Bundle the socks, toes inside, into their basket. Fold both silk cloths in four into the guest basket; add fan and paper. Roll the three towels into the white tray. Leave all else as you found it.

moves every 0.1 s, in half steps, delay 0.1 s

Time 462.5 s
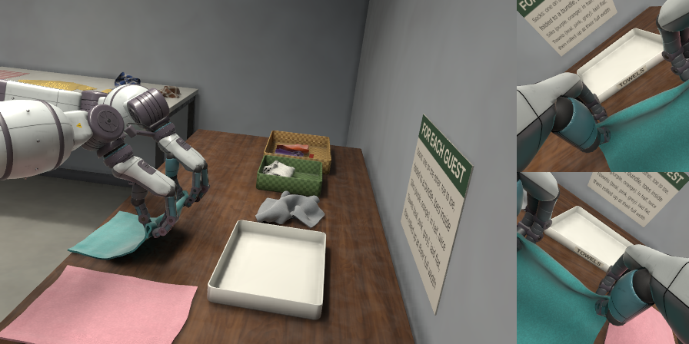C521 R456628495502600499599498485002t522547651i529569654m506569653e346574418 L466629539502600500403502523003t522453652i529430654m506431654e379600639

R538446494500492493500 L528446497498502494500
R538444494500492493500 L528446497498502494500e509470488
R538448494498492494500m500498499 L526444495500500493500e509468488
R539446495498494494500 L528446494500500493500
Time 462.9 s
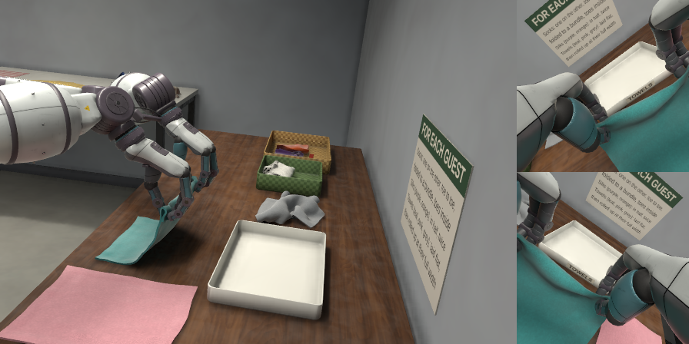C521 R464617493506600499599494490002t522547651i529569654m506569653e347569420 L472618538506600499403506524002t522453652i529430654m506431654e381594637

R536446495500496493500 L528446494500502493500
R532446493500498493500m500499500 L529448495498500494500
R528450494500500493500e504474512 L528446497500500493500
R528448497500500493500t500507498e507474515 L528448494500500493500
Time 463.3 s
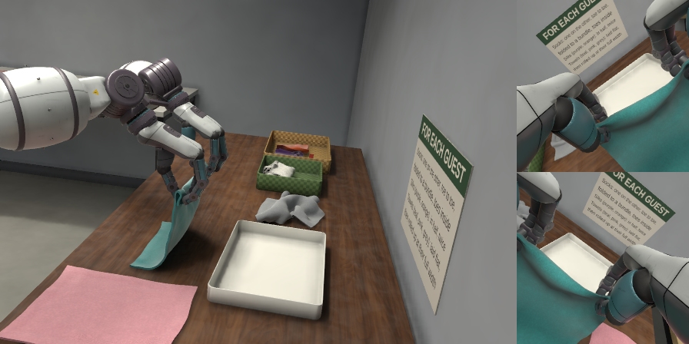C521 R470607492510600498599490493002t522547651i529569654m506569653e349567423 L477608537510600498403510524002t522453652i529430654m506431654e382591634

R529446495498500491500i500493498e507476515 L529448495498500491500
R529448495 L529450495
R529448495498500494500 L529450498500500493500
R528450497500500493500t500508498m500498499 L526448495500500493500
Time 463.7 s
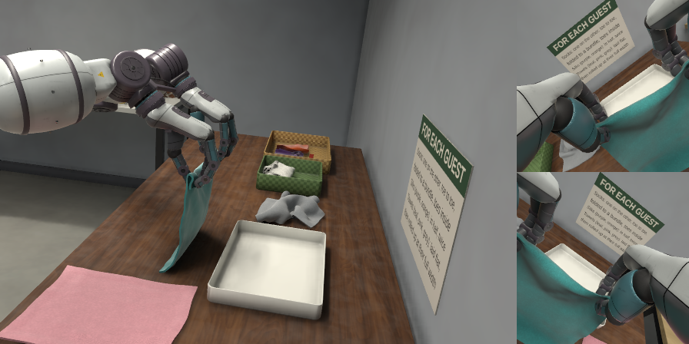C521 R477595491514599498599486493002t522547651i529569654m506569653e351561427 L484596536514599498404514524002t522453652i529430654m506431654e384584628

R520454497500500493500 L520452497500500493500
R513458497498500494500 L513456497498500494500
R509460498498500494500i500492498 L508460497498500494500
R506464501498500494500e498482504 L507464500498500494500
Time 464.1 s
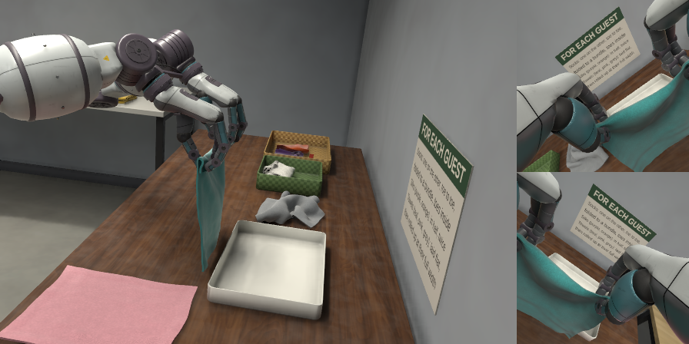C521 R481586490518598497598482493002t522547652i529570654m505569653e352559429 L488587535518598497405519524002t522453652i529430654m506430654e384580625

R503476500499500496500e497484502 L504478499e502482499
Rt500509497i500492497m501497499 L500492500e501488502
hold
Ri500492497
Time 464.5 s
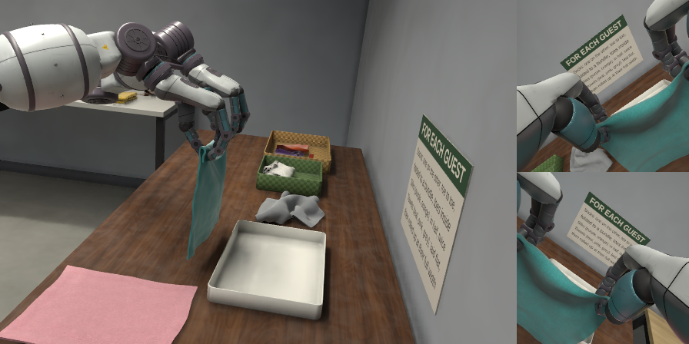C521 R482581490521598496598479493002t522547652i530569655m506568653e351556429 L489582535520598496405521524002t522453652i529430654m506430654e385578625

hold
hold
hold
R500502500
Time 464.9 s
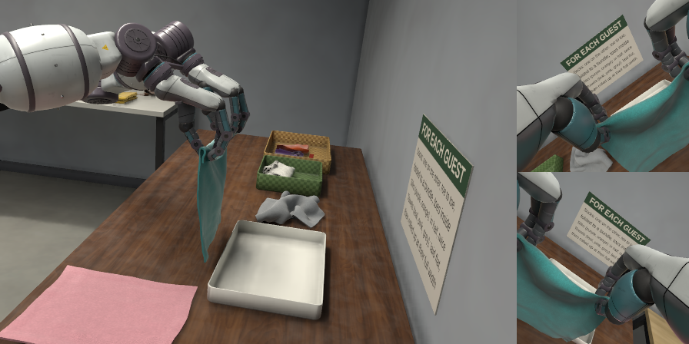C521 R482582490521598496598479493001t522547652i530569654m506568653e351557429 L489583535520598496405521524002t522453652i529430654m506430654e385578626

hold
hold
hold
hold
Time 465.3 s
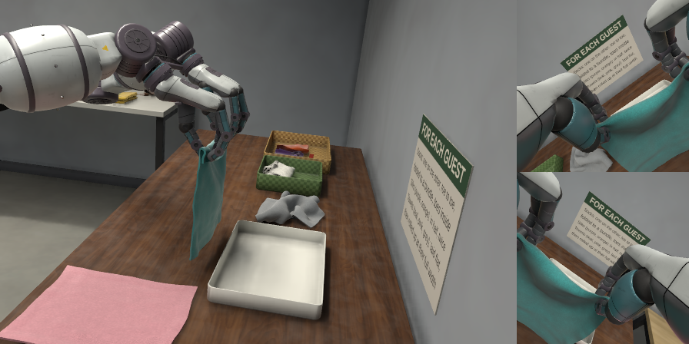C521 R482582490521598496598479493001t522547652i530569654m506568653e351557429 L489583535520598496405521524002t522453652i529430654m506430654e384578626

hold
hold
hold
hold
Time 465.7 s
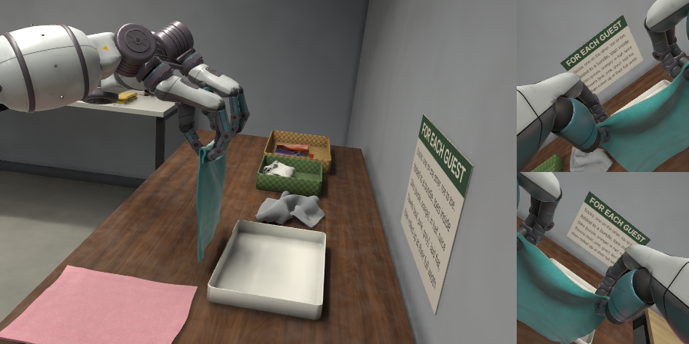C521 R482582490521598496598479493001t522547652i530569654m506568653e351557429 L489583535520598496405521524002t522453652i529430654m506430654e384578626

hold
hold
hold
hold
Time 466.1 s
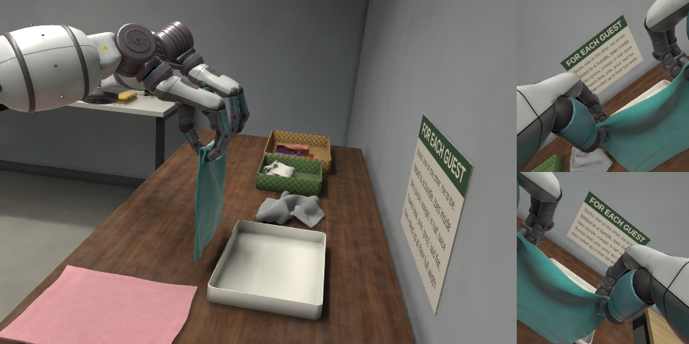C521 R482582490521598496598479493001t522547652i530569654m506568653e351557429 L489583535520598496405521524002t522453652i529430654m506430654e384578626

hold
hold
hold
hold
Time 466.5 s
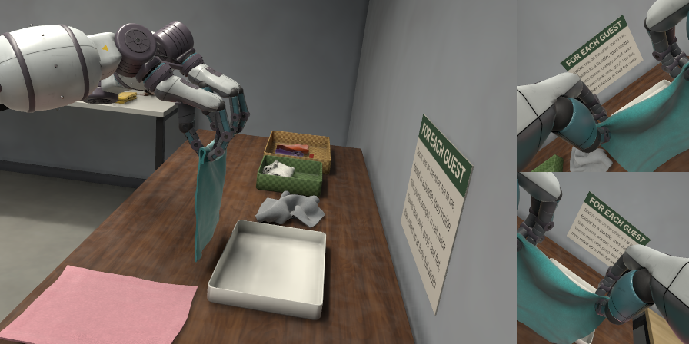C521 R482582490521598496598479493001t522547652i530569654m506568653e351557429 L489583535520598496405521524002t522453652i529430654m506430654e384578626

hold
hold
hold
hold
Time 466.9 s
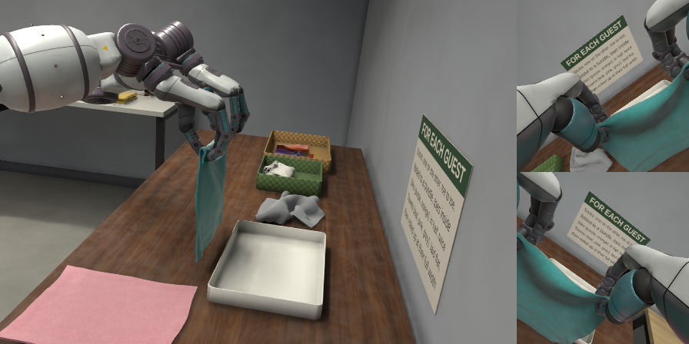C521 R482582490521598496598479493001t522547652i530569654m506568653e351557429 L489583535520598496405521524002t522453652i529430654m506430654e384578626

hold
hold
hold
hold
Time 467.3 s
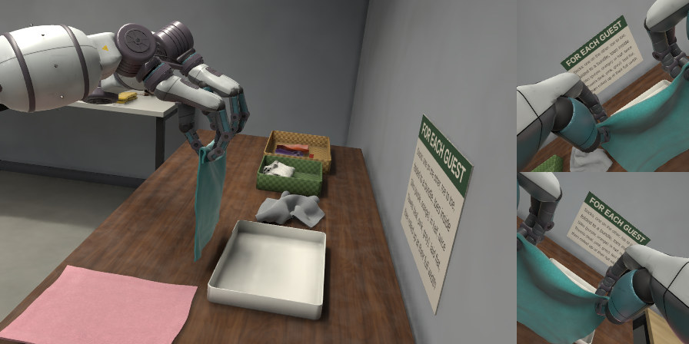C521 R482582490521598496598479493001t522547652i530569654m506568653e351557429 L489583535520598496405521524002t522453652i529430654m506430654e384578626

hold
hold
hold
hold
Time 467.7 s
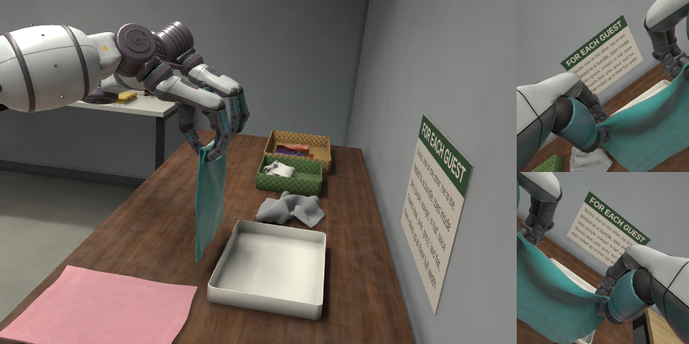C521 R482582490521598496598479493001t522547652i530569654m506568653e351557429 L489583535520598496405521524002t522453652i529430654m506430654e384578626

hold
hold
hold
hold
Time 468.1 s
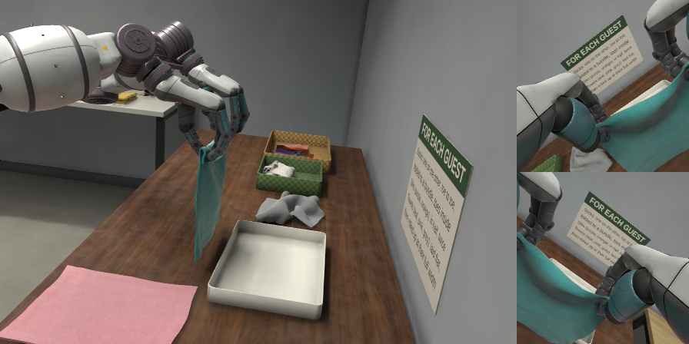C521 R482582490521598496598479493001t522547652i530569654m506568653e351557429 L489583535520598496405521524002t522453652i529430654m506430654e384578626

hold
hold
hold
hold
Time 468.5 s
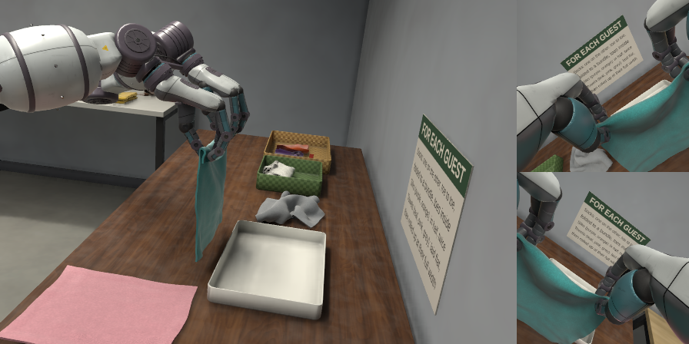C521 R482582490521598496598479493001t522547652i530569654m506568653e351557429 L489583535520598496405521524002t522453652i529430654m506430654e384578626

hold
hold
hold
R524496492 L522496493500500497500
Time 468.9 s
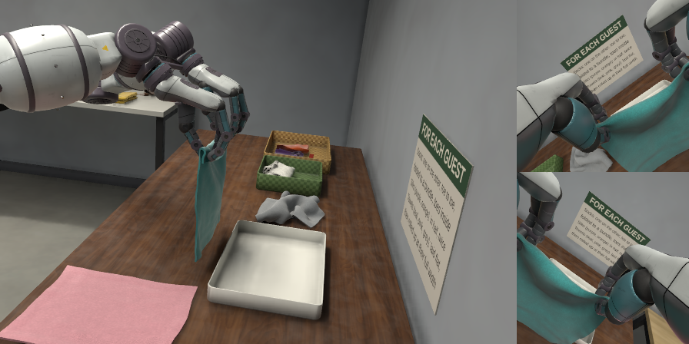C521 R482582490521598496598479493001t522547652i530569654m506568653e351557429 L489583535520598496405521524002t522453652i529430654m506430654e384578626

R545492483500500497500 L545492483
R557492479499500496500 L559492478499500496500
R559494478500500493500 L559494478501500494500
R557490479500500493500e518496534 L557492479500500493500
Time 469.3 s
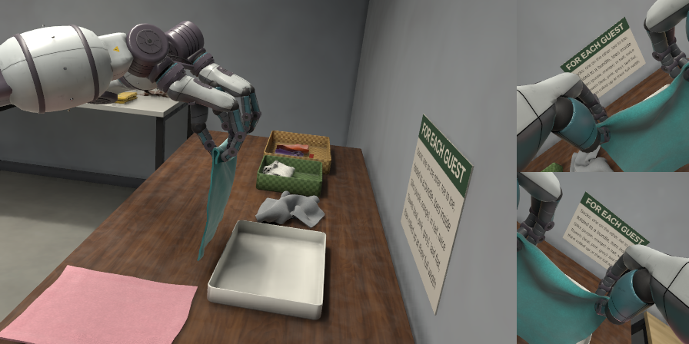C521 R492581486523597496597477493001t522547652i530569654m506568653e355558435 L499581531522597496406523524002t522453652i529430654m506430654e386576616

R551490481500500493500 L552490483500500493500
R533504487 L534506489
R516524495 L516524495
R507536500499500498500 L507538500
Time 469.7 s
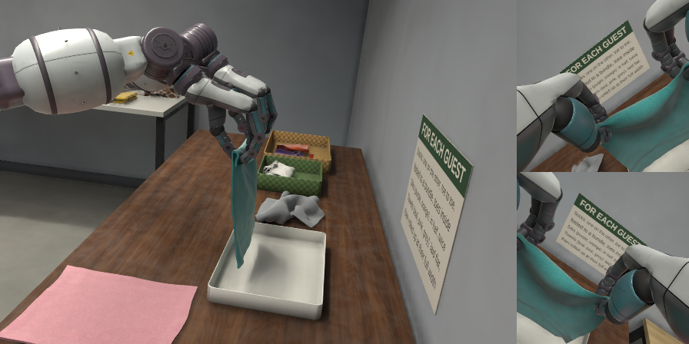C521 R500582484525597496597475493001t522547652i530569654m506568653e358559440 L506582528525597496406525524002t522453652i529429654m506430654e387575608

R506538501 L506536501
R504536499 L506536501e499518508
R499532498 L500534500e498512514
R481522502500500497500 L482522503500500497500e497516530
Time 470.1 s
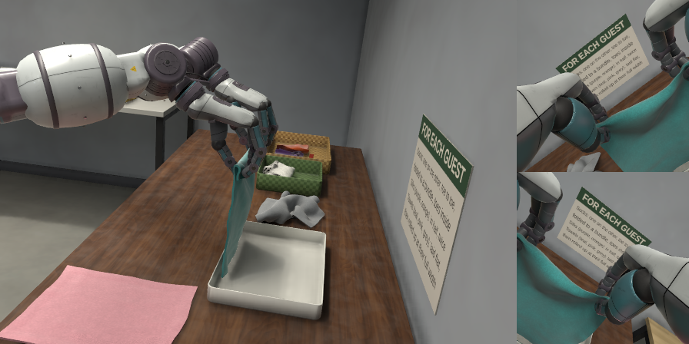C521 R500589484525597496596474493001t522547652i530569654m506568653e358563439 L507590529525597496406525524002t522453652i529429654m506430654e387578610

R462512506499500496500 L462508506499500496500e495520546
R450502508499500496500 L450502508498500494500
R449500509499500496500e469496453 L449500509
R450502508499500496500e473496458 L450504508498500497500
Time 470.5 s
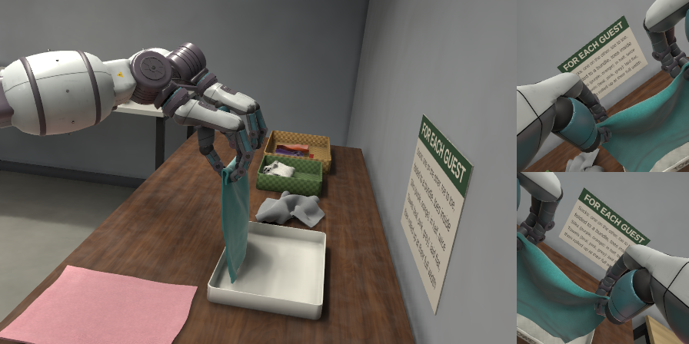C521 R492590485529596495595471493001t522547652i530569654m506568653e353563430 L499591530529596495407529524002t522453652i529429654m506430654e386583620

R452506506499500496500e475500461 L452506506499500496500
R448514507e475508461 L449518509
R446520509502498499500e472506461 L446520509499500498500e488516544
R443524508500498497500 L443524508499500498500e486518544
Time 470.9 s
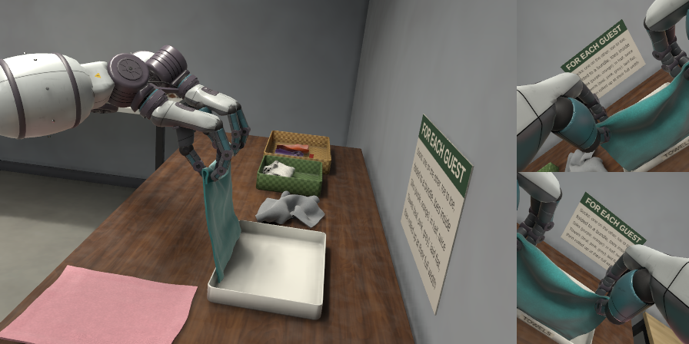C521 R481593487532595495595468494001t522547652i530569654m506568653e348564421 L489594532532595495408532523002t522452652i529429654m506430654e384587630

R443522508 L443520508
R442530509499500498500 L442530509502500499500
R446530509 L446528509
R449534512500500500500 L449534509500500500500
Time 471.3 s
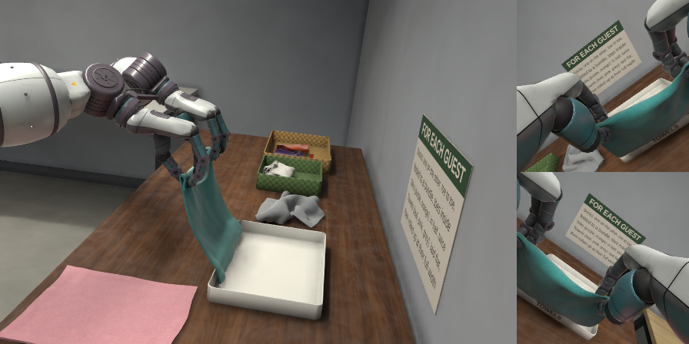C521 R470598489534594494594465494001t522547652i530569654m506568653e342567414 L477599533534594495409534523002t522452652i529429654m506430654e380592639

R450538510e479510476 L451540512
R451544512 L451544512
R453542511 L453544514
R451548512 L453548511
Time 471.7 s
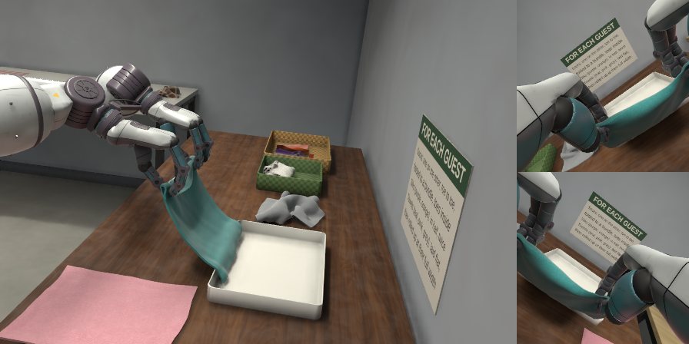C521 R460606491534594494594465494001t522547652i530569654m506568653e338570410 L467607536534594494409535523002t522452652i529429654m506430654e376597646

R454544510 L456544511
R453544511e487514483 L453544511e486518531
R451544512e486510485 L453542511
R451544512 L451544512
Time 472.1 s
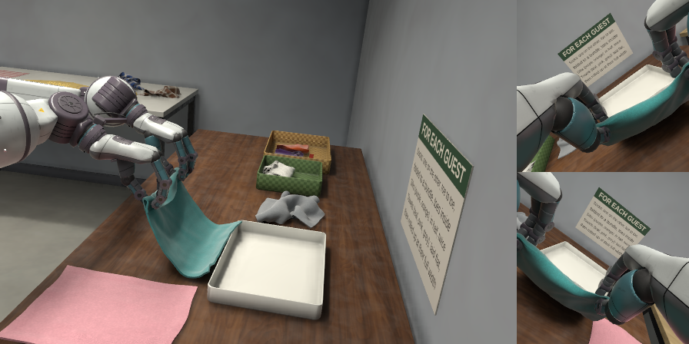C521 R450616493534594494594466494001t522547652i530569654m506568653e335574406 L457617538534594494409534523002t522452652i529429654m506430654e373602652

R454538512 L453540511
R456546511 L453548511
R457544510500500503500 L457544510500500503500
R459544509501500504500e491514492 L460542510501500504500
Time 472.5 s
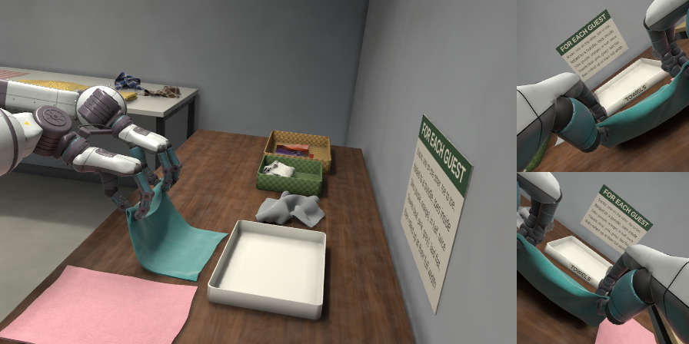C521 R441624496534594494594466494001t522547652i530569654m506568653e333579404 L448625540534594494409534523002t522452652i529429654m506430654e369606657

R459542512e494512492 L460542510
R459540512 L460542510e484518522
R459544512501500504500 L459544512501500504500e483514521
R460538510 L460538510e482510519
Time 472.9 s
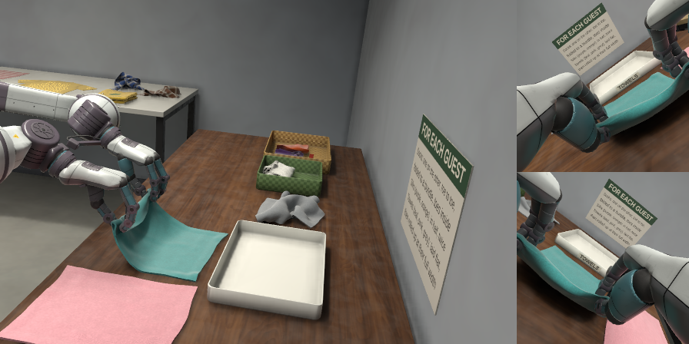C521 R433632498532594495594467494001t522547652i530569654m506568653e332581402 L441633542533594495409533523002t522452652i529429654m506430654e366610661

R457544510501500504500 L457544510501500504500e482518519
R459536509501500504500 L459536509501500504500
R462526506499500506500 L462526506501500504500
R462522506499500506500 L462522506502500506500
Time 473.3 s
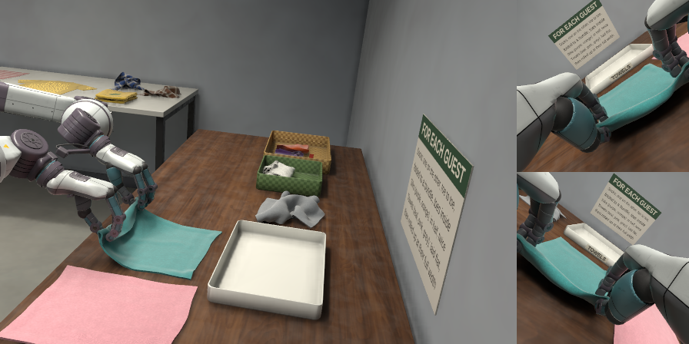C521 R424640500530595495595470493001t522547652i530569654m506568653e330585401 L431641544530595495408530524002t522452652i529429654m506430654e362613665

R461524505499500506500 L459522506502500506500
R459522506502500506500 L460522508502500506500
R462520506 L462520506501500504500e491502512
R465514507501500504500 L465514504
